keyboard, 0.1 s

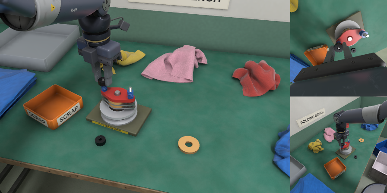R -121 431 593, 1 100 0, 84 -1 -54, 28. Camera 559, 0 64 77, 100 0 0

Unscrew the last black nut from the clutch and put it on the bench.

> z15
